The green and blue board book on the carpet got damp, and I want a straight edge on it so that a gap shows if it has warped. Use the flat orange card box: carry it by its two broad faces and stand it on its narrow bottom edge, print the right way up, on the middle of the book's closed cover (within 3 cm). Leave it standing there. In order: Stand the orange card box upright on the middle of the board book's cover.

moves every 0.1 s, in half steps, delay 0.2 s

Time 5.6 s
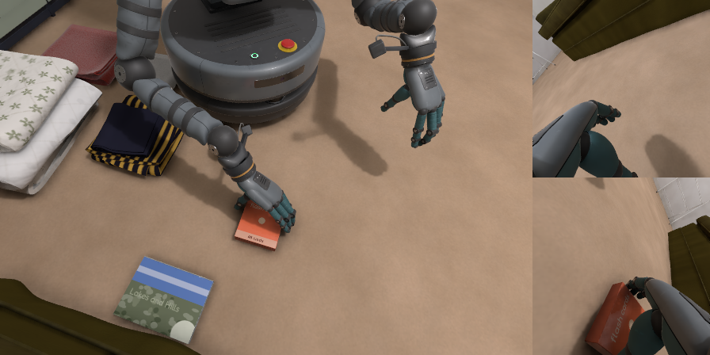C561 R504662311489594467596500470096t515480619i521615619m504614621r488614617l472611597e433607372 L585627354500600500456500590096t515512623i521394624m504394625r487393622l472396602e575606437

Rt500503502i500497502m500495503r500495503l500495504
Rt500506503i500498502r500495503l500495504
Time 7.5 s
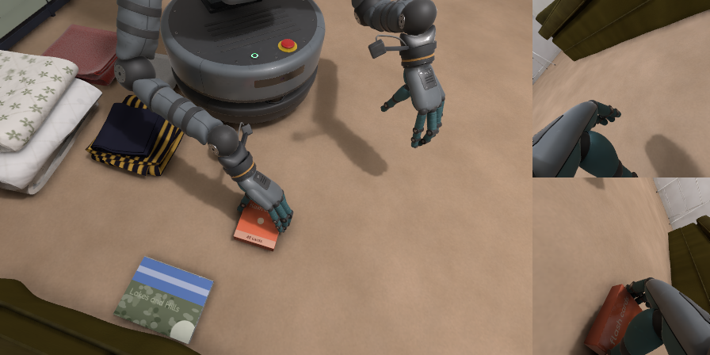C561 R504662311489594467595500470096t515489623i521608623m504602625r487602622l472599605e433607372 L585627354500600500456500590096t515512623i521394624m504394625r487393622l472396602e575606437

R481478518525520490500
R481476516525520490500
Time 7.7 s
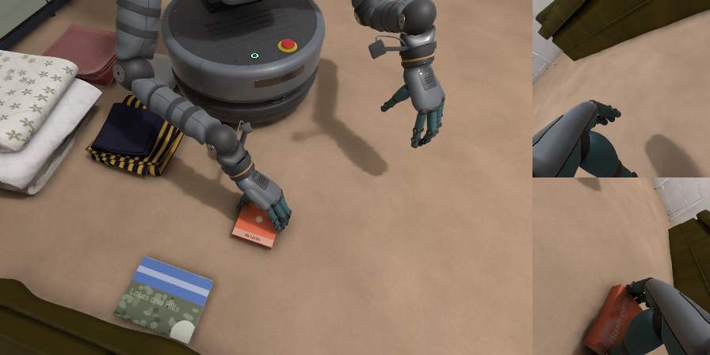C561 R503661313490596474594500466096t515489624i521608623m504603626r487603622l472599605e433607372 L585627354500600500456500590096t515512623i521394624m504394625r487393622l472396602e575606437

R483478511525520488500
R487478507527520486500
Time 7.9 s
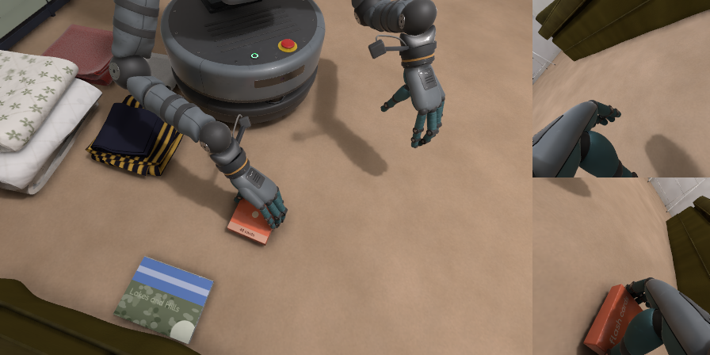C561 R501659315492598484591500459096t515489624i521608623m504602626r487603622l472599605e431607372 L585627354500600500456500590096t515512623i521394624m504394625r487393622l472396602e575606437

R488480501525518484500
R490480495525518484500
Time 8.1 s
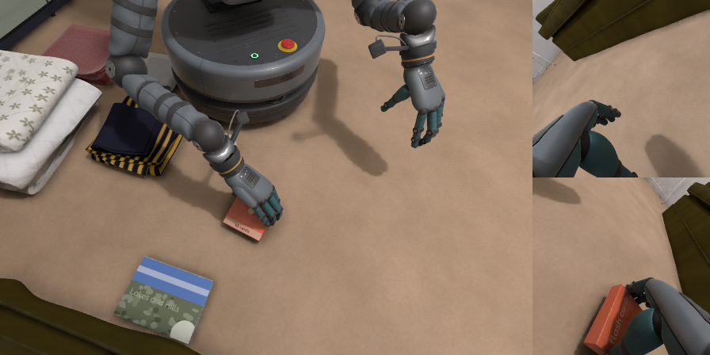C561 R499656317497600494588500452096t515489624i521608623m504602626r487603622l472599605e429606372 L585627354500600500456500590096t515512623i521394624m504394625r487393622l472396602e575606437

R491484491525520484500
R495484484523520484500
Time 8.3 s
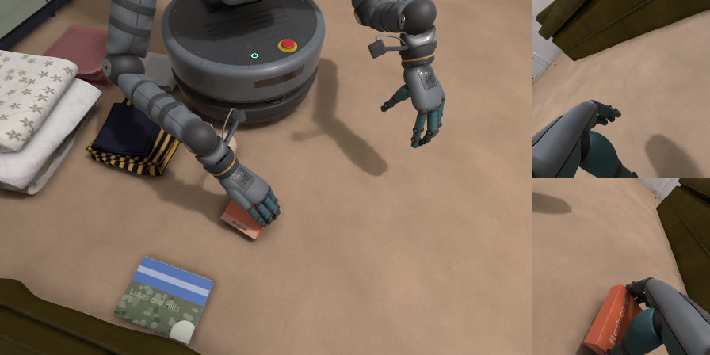C561 R498654317503600504584500446096t515489624i521608623m504602626r487603622l472599605e428605372 L585627354500600500456500590096t515512623i521394624m504394625r487393622l472396602e575606437

R495484482523520482500
R494484480520520480500
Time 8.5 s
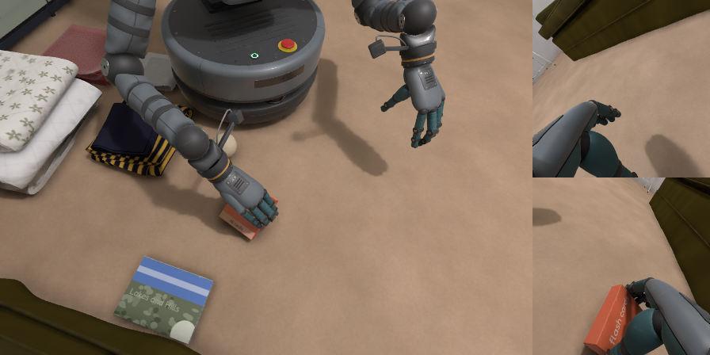C561 R498653316510599513580500440096t515489624i521608623m504602626r487603622l472599605e428605371 L585627354500600500456500590096t515512623i521394624m504394625r487393622l472396602e575606437

R492488481520520480500
R490490481520518480500
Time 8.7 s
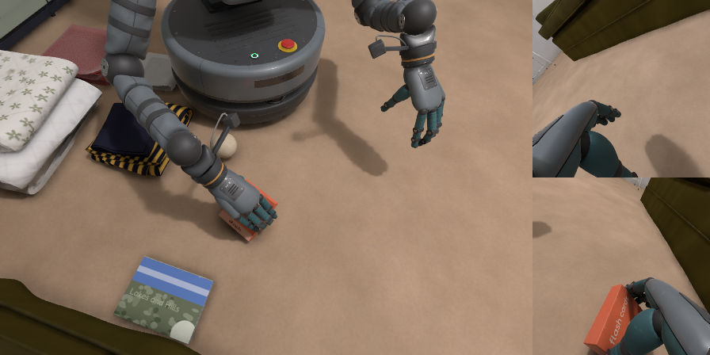C561 R497651315518596521575500434096t515489624i521608623m504602626r487603622l472599605e428605371 L585627354500600500456500590096t515512623i521394624m504394625r487393622l472396602e575606437

R488490481518518478500
R487490483518520478500
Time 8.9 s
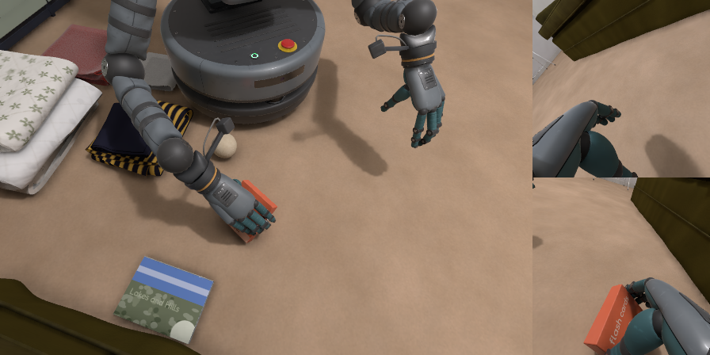C561 R497650313527593527570500429096t515489624i521608623m504602626r487603622l472599605e429605370 L585627354500600500456500590096t515512623i521394624m504394625r487393622l472396602e575606437

R487492485518520478500
R485494485516520477500
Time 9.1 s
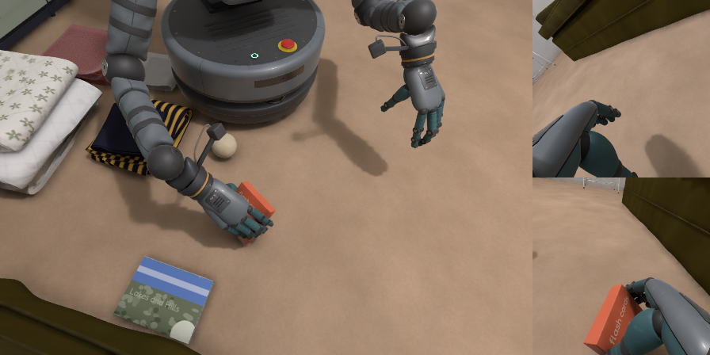C561 R496648311537588531565500424096t515489624i521608623m504602626r487603622l472599605e429605370 L585627354500600500456500590096t515512623i521394624m504394625r487393622l472396602e575606437

R483494485514520477500
R483496487514520477500
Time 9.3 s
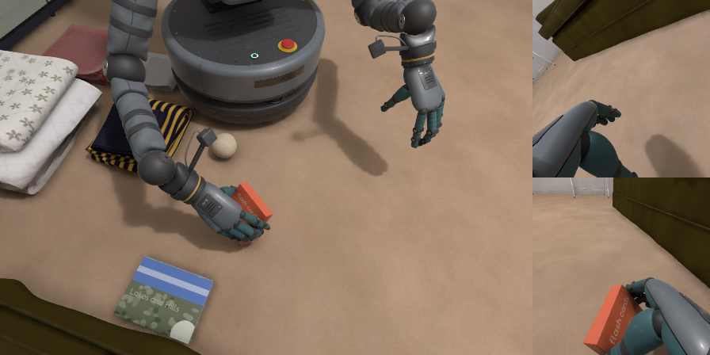C561 R495647309546582534559500419096t515489624i521608623m504602626r487603622l472599605e429605370 L585627354500600500456500590096t515512623i521394624m504394625r487393622l472396602e575606437

R481498488514518475500
R479498490514518475500
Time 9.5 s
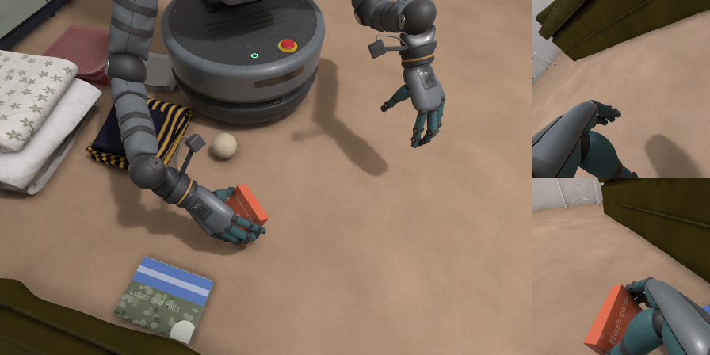C561 R493647307556575534552500415096t515489624i521608623m503602626r487603622l472599605e429606372 L585627354500600500456500590096t515512623i521394624m504394625r487393622l472396602e575606437

R479500492514520475500
R479504494512520475500
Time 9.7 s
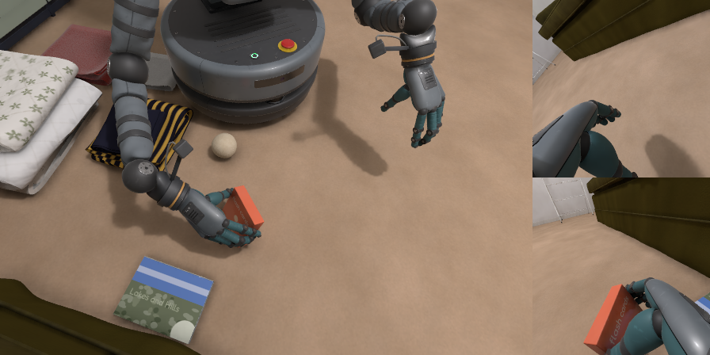C561 R491646306566567534546500411096t515489624i521608623m504602626r487603622l472599605e430606373 L585627354500600500456500590096t515512623i521394624m504394625r487393622l472396602e575606437

R479506494510520473500
R480508496510520473500i499488503m501492500r501496501
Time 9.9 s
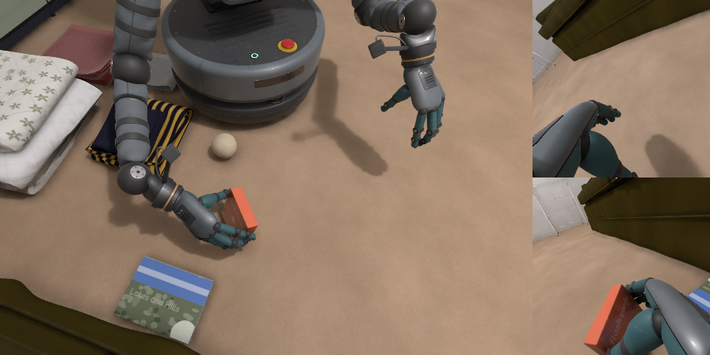C561 R490646305575558532539500408096t515489623i521608623m504602626r487603622l472599605e430607374 L585627354500600500456500590096t515512623i521394624m504394625r487393622l472396602e575606437

R478508498510520473500
R478508500508518475500
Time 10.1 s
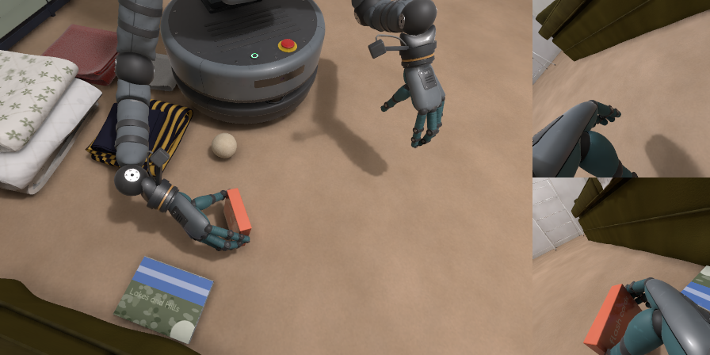C561 R488646304583549528532500405096t515489623i521608623m504602626r488602622l472599605e432609376 L585627354500600500456500590096t515512623i521394624m504394625r487393622l472396602e575606437

R488506499505510486500i499491503
R496504500502504496500
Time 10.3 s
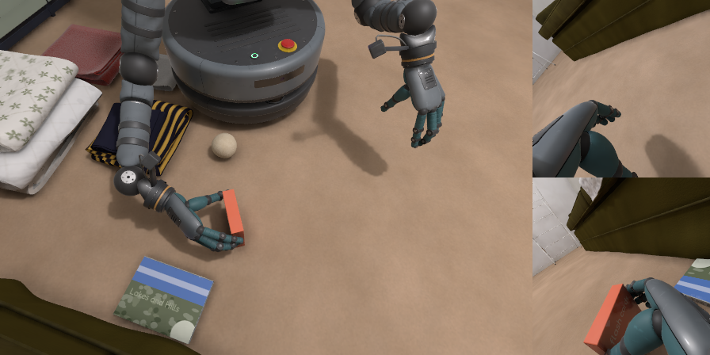C561 R486647304589539523525500403096t515489624i521606623m505603626r488603622l472599605e433610378 L585627354500600500456500590096t515512623i521394624m504394625r487393622l472396602e575606437

hold
hold
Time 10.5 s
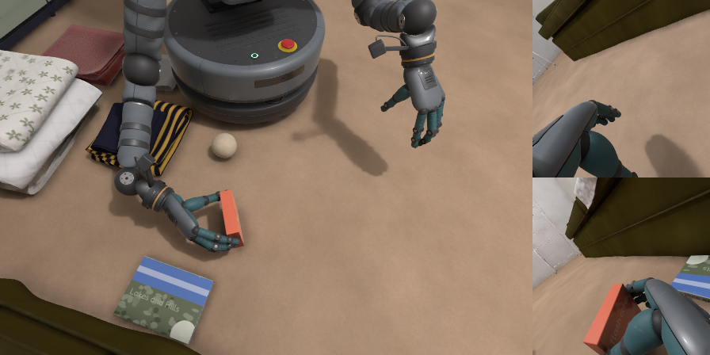C561 R485647304592534521522500403096t515489624i521607623m505603626r488603622l472599605e435611378 L585627354500600500456500590096t515512623i521394624m504394625r487393622l472396602e575606437

Rt499511503i499494502m499496501r500498500
R498502500t499500500i500499500m500499500r500501500
Rt500499500i500501499m500501500l500501499
Ri500502499m500502500r500502500l500502499
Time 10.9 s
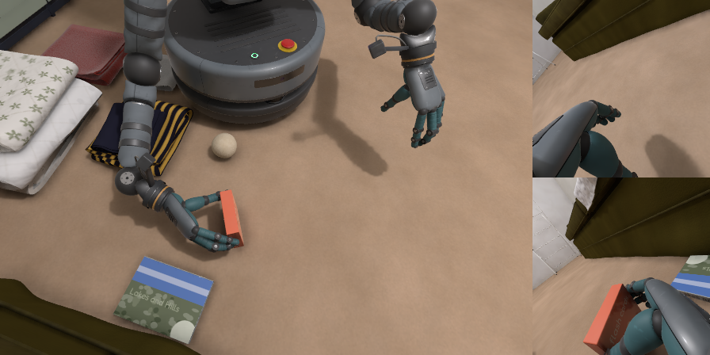C561 R485647304592534520522499402096t516489624i521608623m505603626r488603622l472599605e435611379 L585627354500600500456500590096t515512623i521394624m504394625r487393622l472396602e575606437

Rt500499500i500502499m500502500r500502500l500503498
Rt500498499i500503498m500502499r500503500l500503498
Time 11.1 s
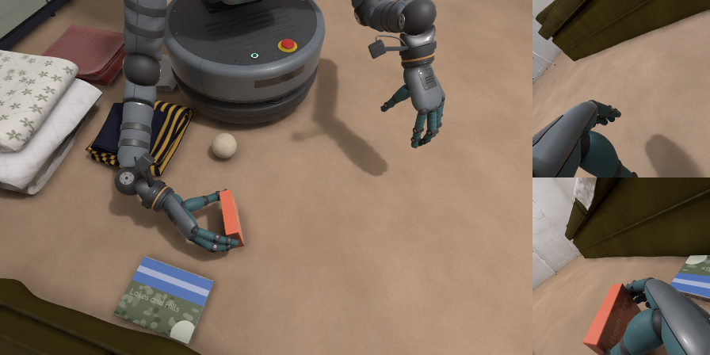C561 R484647304592534520522500402096t516487623i521609623m505604625r488604622l472599605e435611379 L585627354500600500456500590096t515512623i521394624m504394625r487393622l472396602e575606437

Rt500492495i500507495m500509495r500509496l500508495
Rt500494496i500505497m499508495l500509495
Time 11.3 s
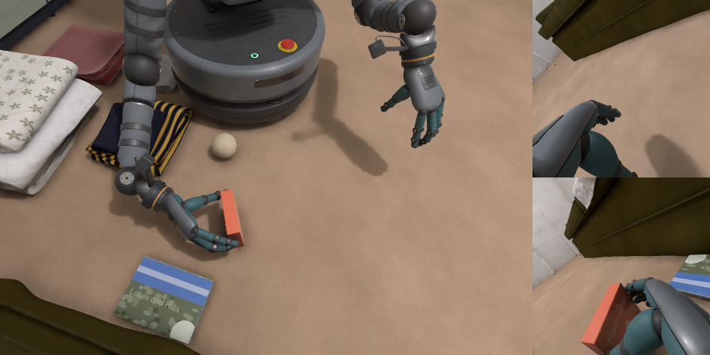C561 R484647304592534520522500402096t516487623i521610622m505605626r488605622l472601604e435611379 L585627354500600500456500590096t515512623i521394624m504394625r487393622l472396602e575606437

Ri500501499m499506497r499506496
Ri500498501l500503498
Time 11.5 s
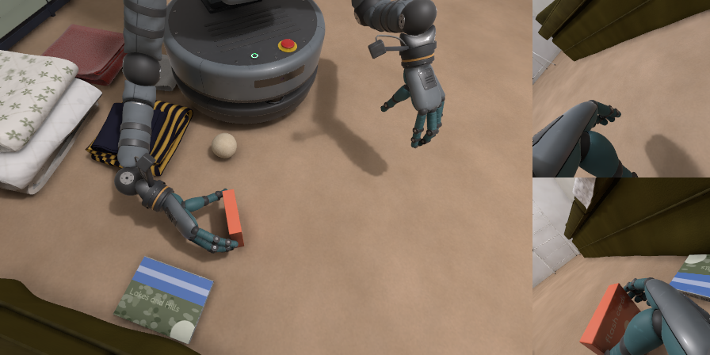C561 R484647304592534521522500402096t516483621i521613620m505608624r488609621l472604602e434611379 L585627354500600500456500590096t515512623i521394624m504394625r487393622l472396602e575606437

hold
hold
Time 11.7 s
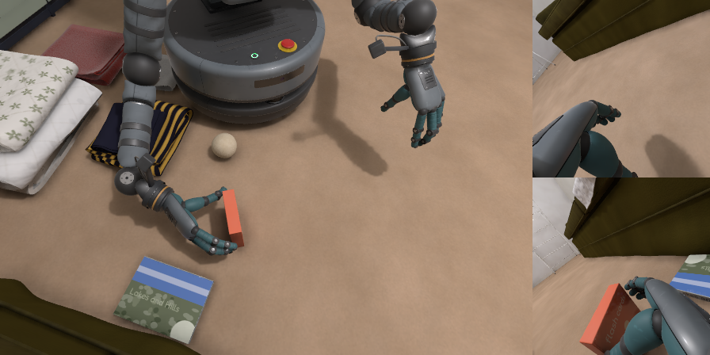C561 R484647304592534521522500402096t516480620i521615618m505614621r488614618l472610598e434611379 L585627354500600500456500590096t515512623i521394624m504394625r487393622l472396602e575606437

R500498500
hold
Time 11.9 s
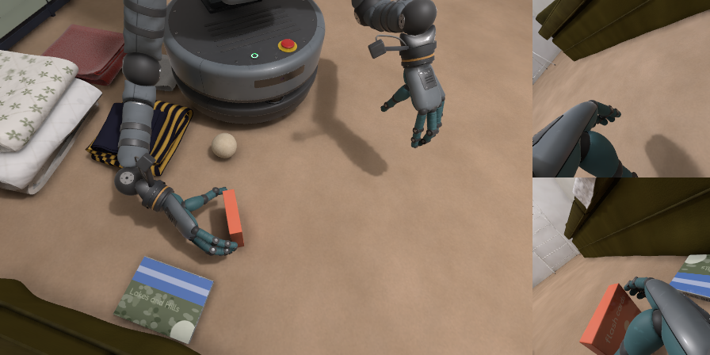C561 R484647304592535521522500402096t516480619i521614619m504614621r487615617l472611598e434611379 L585627354500600500456500590096t515512623i521394624m504394625r487393622l472396602e575606437

hold
R498498500
R500490500496496502500
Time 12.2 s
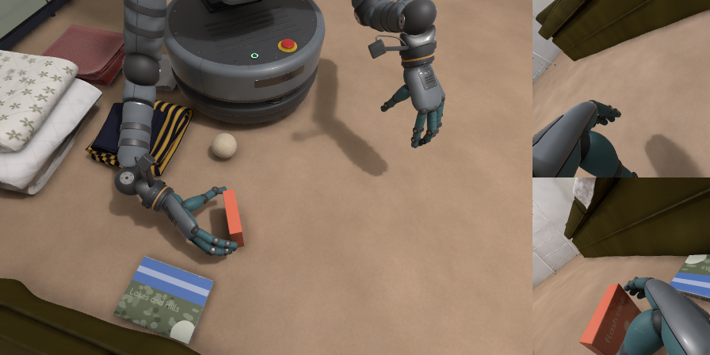C561 R484647304592535521522500402096t516480618i521613619m504614621r487615617l471611597e434611379 L585627354500600500456500590096t515512623i521394624m504394625r487393622l472396602e575606437

R502476500491492507500
R504462502483488509500
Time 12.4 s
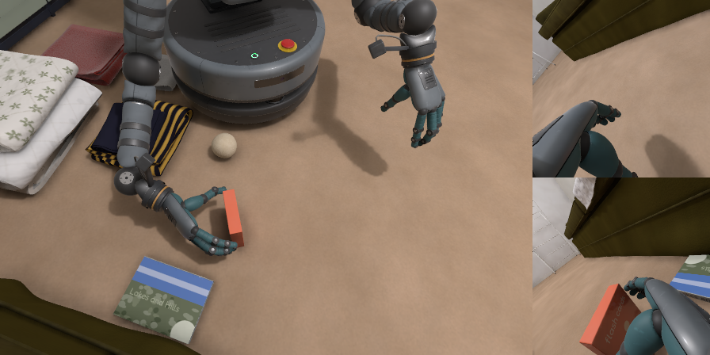C561 R484647304591535521522500402096t516480618i521613619m504614621r487615617l471611597e434611379 L585627354500600500456500590096t515512623i521394624m504394625r487393622l472396602e575606437

R502456502479486514500
R502454502479486514500
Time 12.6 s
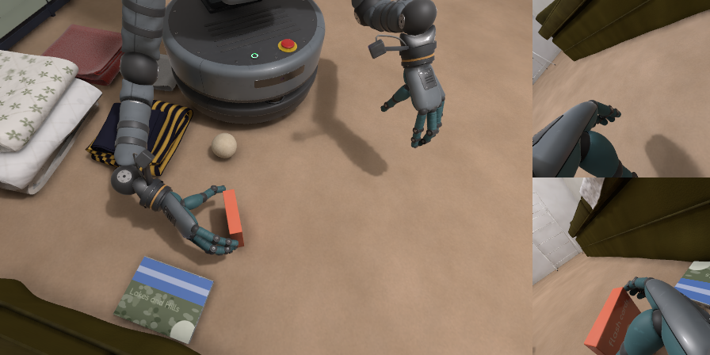C561 R484645304590537522525497403096t516480618i521613619m504614621r487615617l471611597e433610378 L585627354500600500456500590096t515512623i521394624m504394625r487393622l472396602e575606437

R502456504479484514500
R500460506477484514500
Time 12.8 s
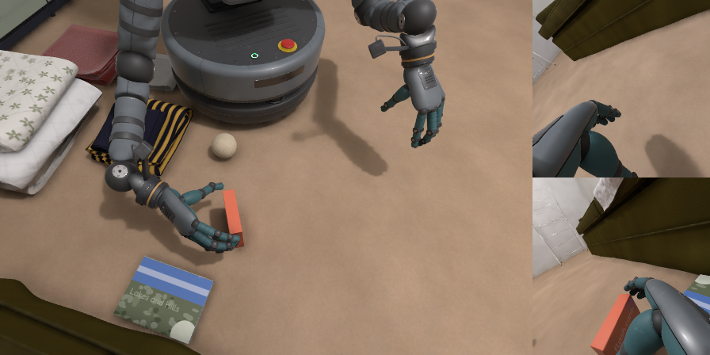C561 R485639304586545524532490406096t516480618i521613619m504614621r487615617l471611597e431609379 L585627354500600500456500590096t515512623i521394624m504394625r487393622l472396602e575606437

R500464504477484514500
R500474504483488511500
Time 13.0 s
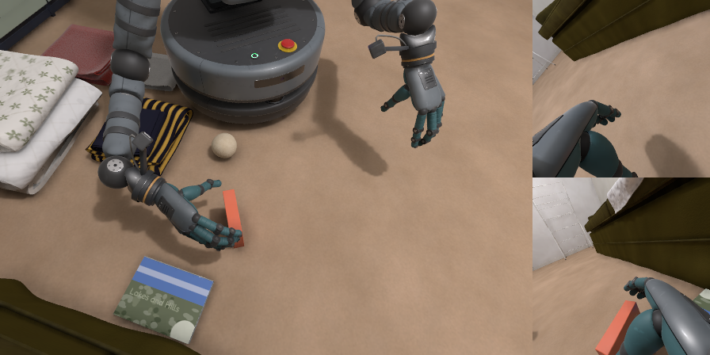C561 R485635304582552525538484409096t516480618i521613619m504614621r487615617l472611597e429608378 L585627354500600500456500590096t515512623i521394624m504394625r487393622l472396602e575606437

R500486502490494505500
hold
